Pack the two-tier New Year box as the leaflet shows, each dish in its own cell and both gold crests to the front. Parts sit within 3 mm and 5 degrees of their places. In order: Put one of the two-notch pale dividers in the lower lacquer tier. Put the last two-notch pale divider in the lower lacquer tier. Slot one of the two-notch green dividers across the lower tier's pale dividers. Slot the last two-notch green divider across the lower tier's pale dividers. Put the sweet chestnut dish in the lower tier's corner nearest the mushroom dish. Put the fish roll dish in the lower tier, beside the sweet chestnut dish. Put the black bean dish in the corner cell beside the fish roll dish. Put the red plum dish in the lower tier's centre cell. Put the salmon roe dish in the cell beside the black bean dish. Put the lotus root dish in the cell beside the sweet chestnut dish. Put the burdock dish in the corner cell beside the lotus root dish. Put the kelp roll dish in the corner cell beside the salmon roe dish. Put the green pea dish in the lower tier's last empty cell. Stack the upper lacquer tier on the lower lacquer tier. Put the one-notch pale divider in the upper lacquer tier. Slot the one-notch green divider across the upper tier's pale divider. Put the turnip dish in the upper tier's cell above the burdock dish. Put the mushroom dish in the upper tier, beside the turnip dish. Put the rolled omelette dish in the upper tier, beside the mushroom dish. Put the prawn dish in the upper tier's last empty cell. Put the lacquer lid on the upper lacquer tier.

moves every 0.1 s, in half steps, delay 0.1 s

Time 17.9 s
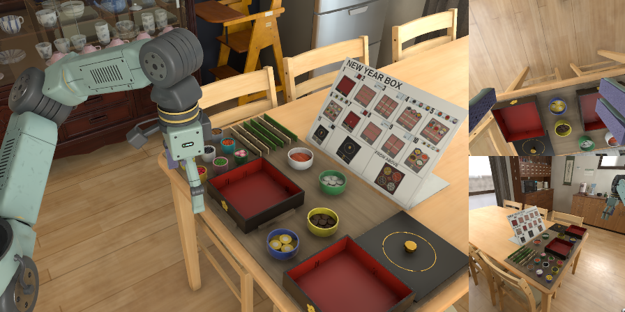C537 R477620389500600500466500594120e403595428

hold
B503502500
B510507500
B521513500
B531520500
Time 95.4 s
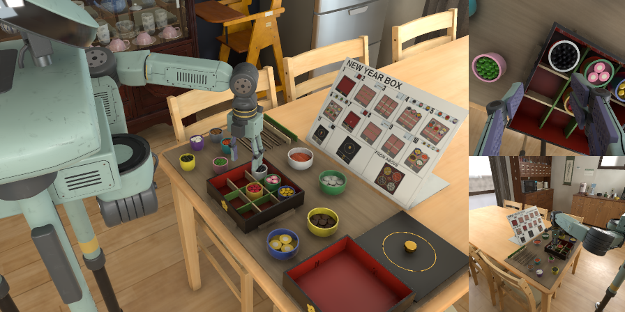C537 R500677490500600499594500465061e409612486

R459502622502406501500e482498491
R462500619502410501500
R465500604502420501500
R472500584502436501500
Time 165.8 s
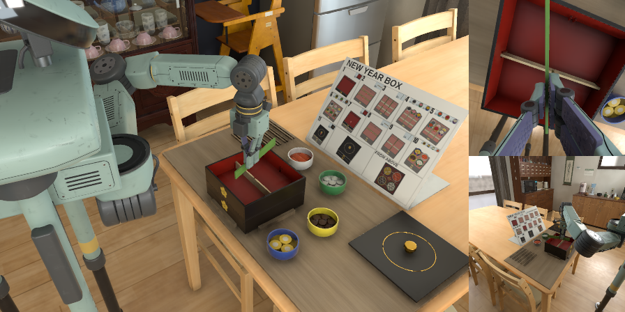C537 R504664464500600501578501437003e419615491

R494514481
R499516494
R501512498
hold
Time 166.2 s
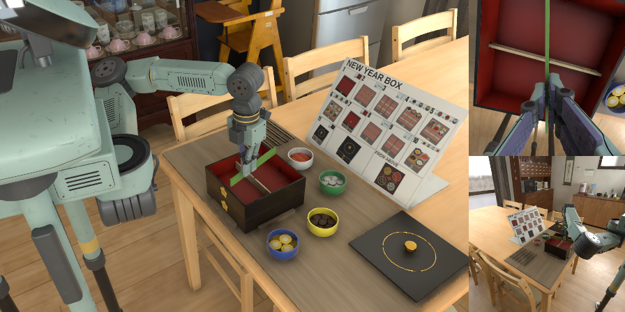C537 R503667461500600500575500434003e419618491

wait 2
R500502500
R502506501
R502510501
R502512501
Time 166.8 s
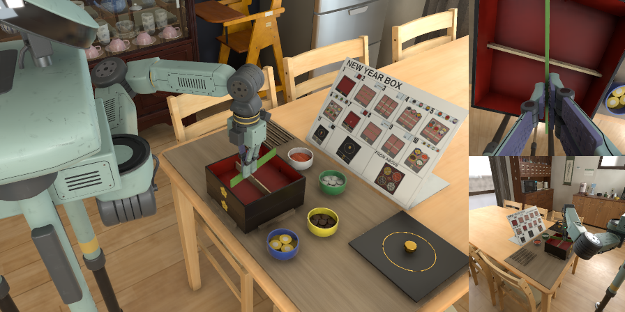C537 R503667461500600500575500434003e419618492

R499512502501506498500
R496510502501514498500
R495510504500522500500
R496510505500524500500
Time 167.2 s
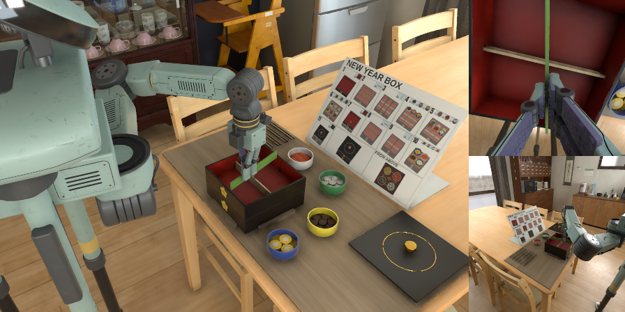C537 R503670461501600500571500430003e419620492

R496510505500524500500
R496510505502520501500
R498510503502518501500
R499512502
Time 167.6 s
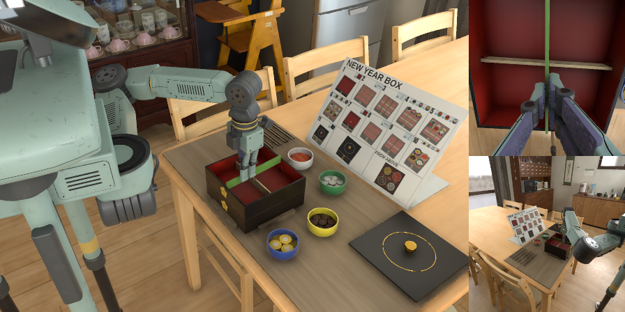C537 R502672462500600500559500419003e418623492

R500512500
R500510500
R500510500
R500512500
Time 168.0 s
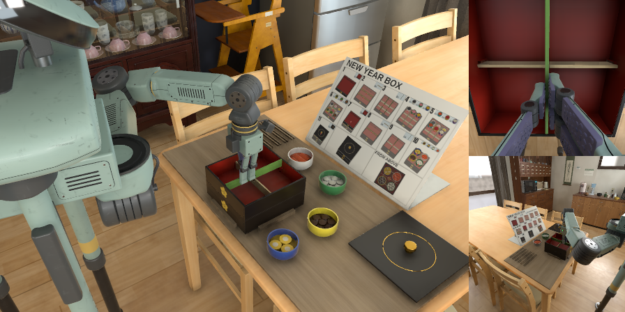C537 R502674462500600501555501417003e418624493

R500512500
R500510500
R500510500
R500512500
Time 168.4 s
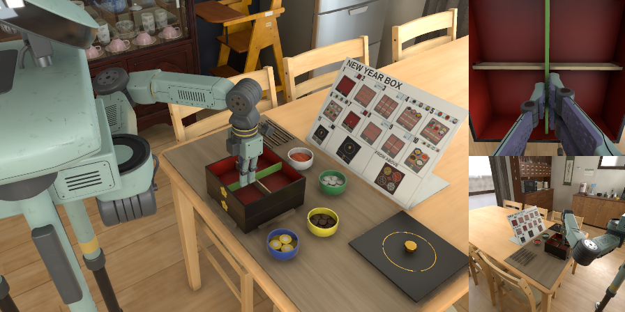C537 R502677462500600501555501417003e418626493

R500512500
R500510500
R500510500
hold
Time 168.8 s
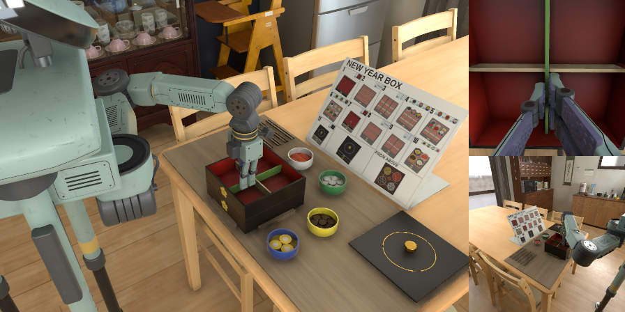C537 R502679462500600501555501417003e418627493

R500502500
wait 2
R500502500498500499510
R500502500500500500507
hold
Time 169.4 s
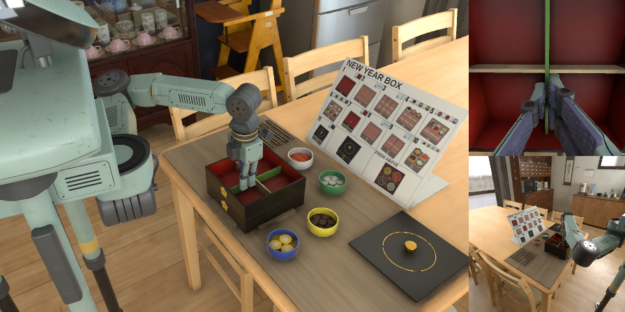C537 R502680462500600500555500417005e418627493

hold
R500492500
R500480500
R500458500498500499508
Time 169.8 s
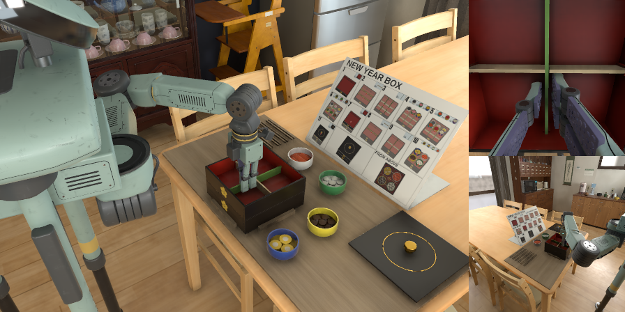C537 R502680462500600501555501417013e418627493

R502432501
R508430503500496500500
R524452505502490501500
R549478511500476500500
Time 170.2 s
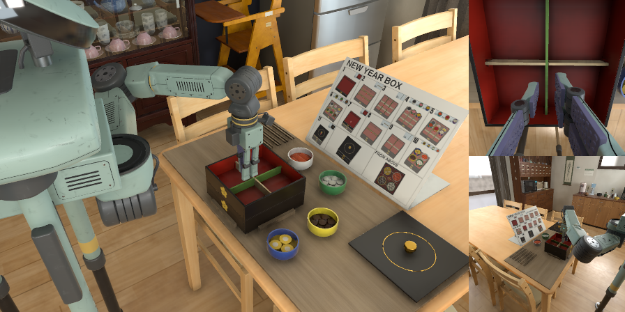C537 R503668462501600500556500417021e418621492

R581492518500460500500
R605500526500448500500e597478507
R621500528500442500500
R630500529500438500500
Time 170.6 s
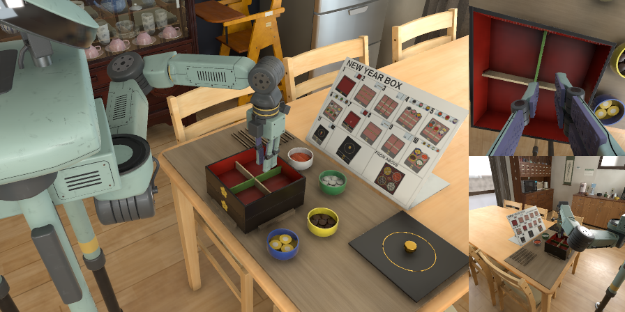C537 R518665466500600500576500435021e433615493

R632500531501436498500
R632502531502434497500
R629502531502436497500
R623500529501440498500
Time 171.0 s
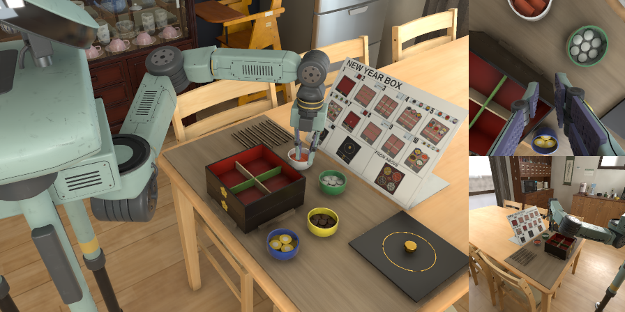C537 R545665472499600500597501475021e458611490

R613500526501444498500
R590502520502454497500
R559504514502470497500
R531508508501484498500
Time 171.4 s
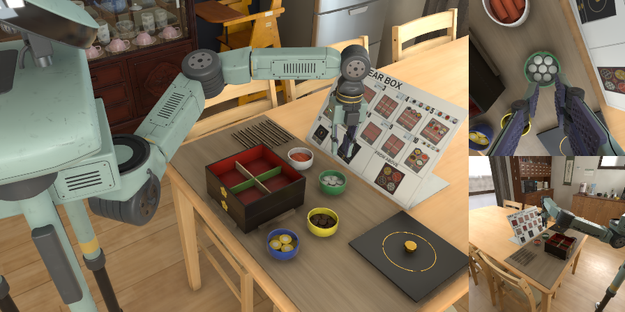C537 R569665477499600499599501515021e479611483

R512514504
R503516502
hold
R499502502501500498500
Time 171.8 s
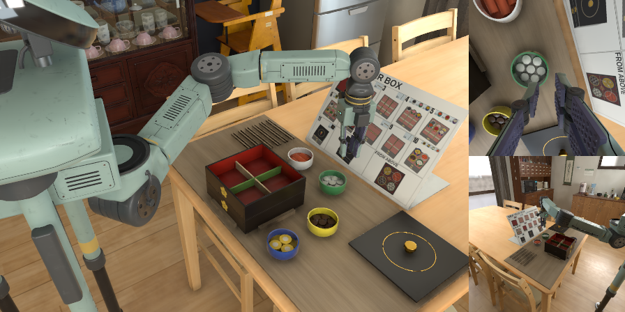C537 R573667479499600500598501522021e483613481

R500500500
hold
R500504500
R500508500
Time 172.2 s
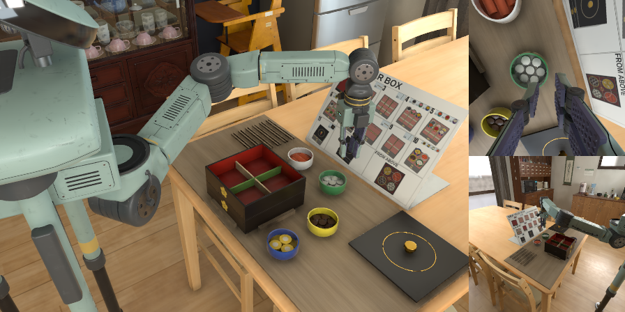C537 R573667479500600500598500522021e483613482

R500520500
R501538498
R501556498
R501568498
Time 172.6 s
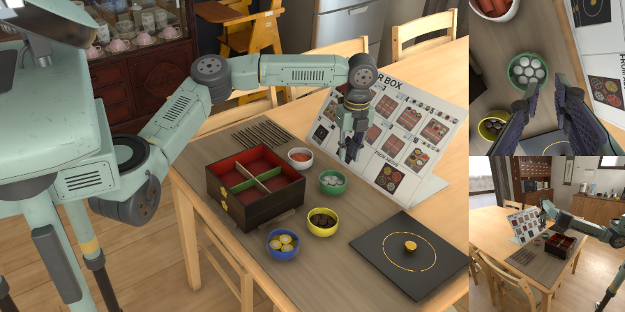C537 R573672479500600500598500522021e483615482

R501568498
R501564498
R500548500
R500530500
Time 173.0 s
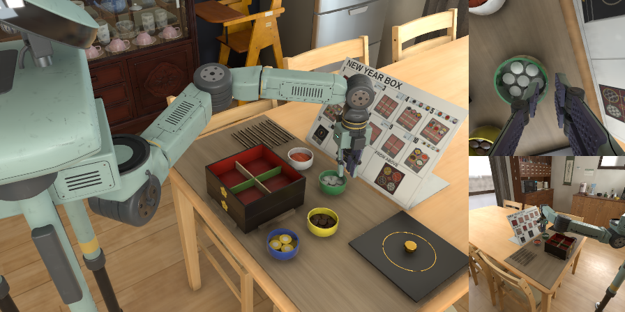C537 R573687478500600500598500522021e483622484

R500512500500500500479
R500504500
R500502500
hold
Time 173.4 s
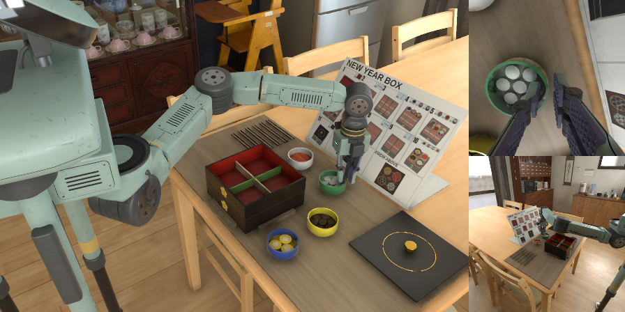C537 R573690478500600500598500522014e483623484

hold
hold
hold
hold
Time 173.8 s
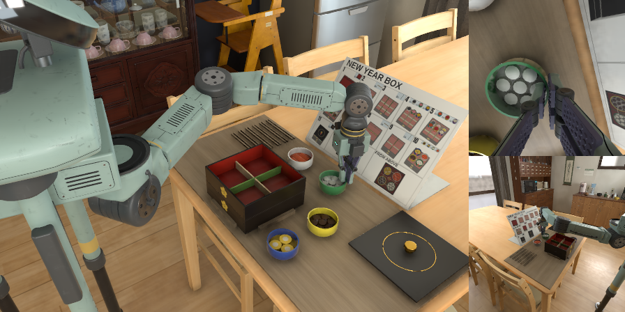C537 R573690478500600500598500522003e483623484

R500490500
R500474500
R500444500e498480496
R498416499e498468493
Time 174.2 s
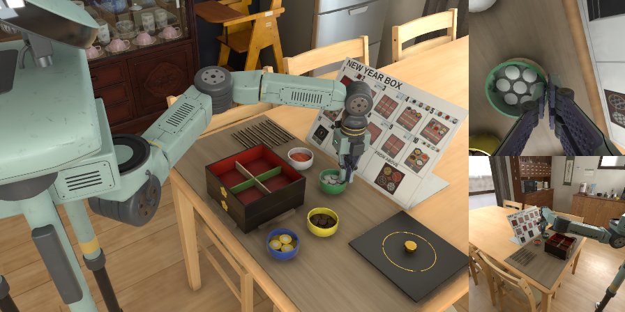C537 R573688478500600500598500522003e483622484

R491402496
R478402489
R452418477
R427436468
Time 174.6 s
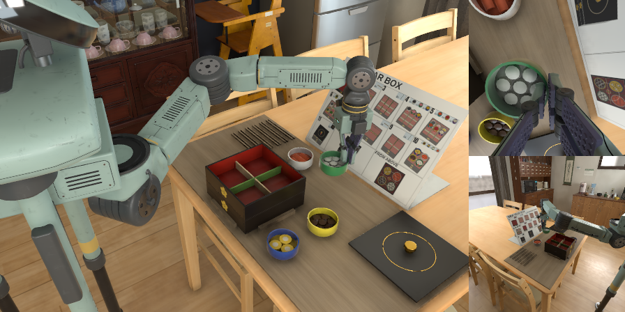C537 R571669477500600500598500522003e481614483

R404462458
R391484452
R388500449e408498524
R385502450e415524527
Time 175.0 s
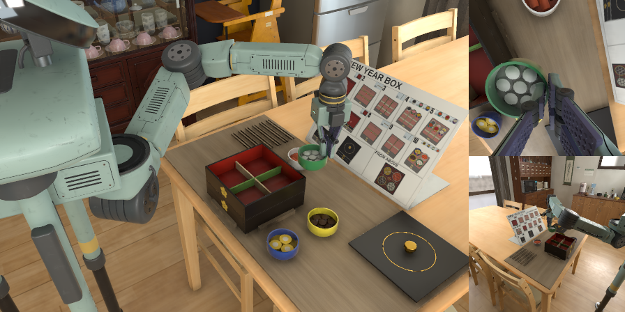C537 R552660469501600501598499522003e464606487

R383502450e412522522
R385498450e412506512
R396500452
R411502459
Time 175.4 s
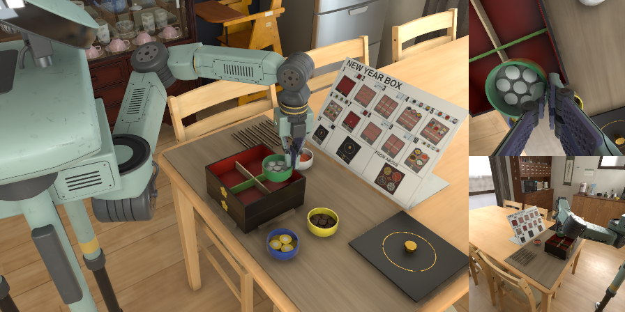C537 R529660458501600501598499522003e444608491

R436504472
R460504483
R483510490
R495514496
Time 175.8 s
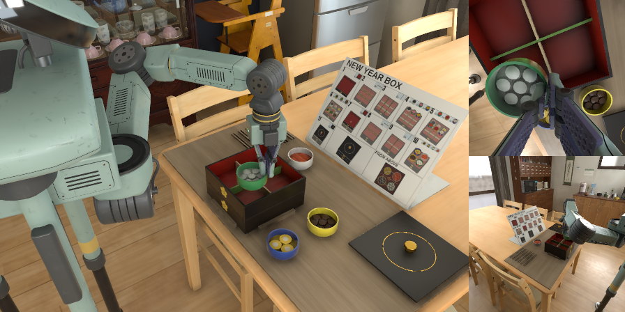C537 R514661452500600500598499522003e433608491

R500512500
hold
hold
hold
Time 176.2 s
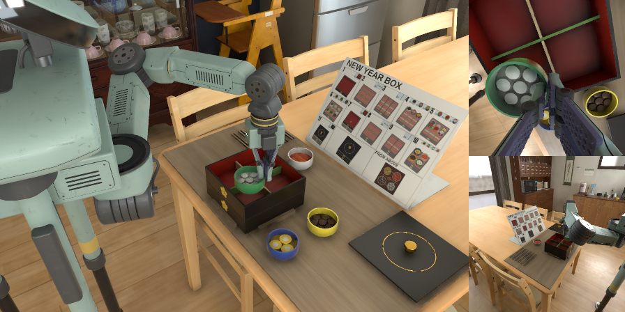C537 R514663452500600500598500522003e433609491

R500502500
R500506500
R500516500
R500528500500502500500
R500536500
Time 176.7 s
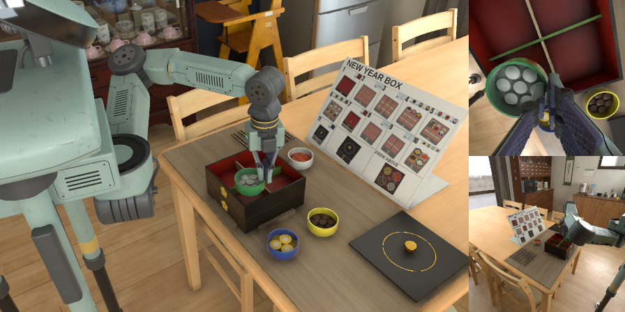C537 R514666452500600500598500522003e433609491

R500538500
R500536500e505520506
R500530500
R498520499
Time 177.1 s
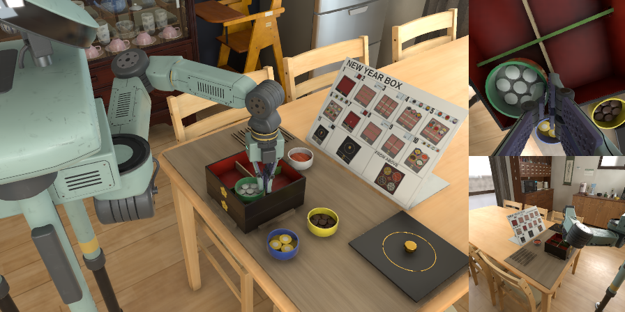C537 R514674452500600500598500521003e433613492

R500510500
hold
R500500500
hold
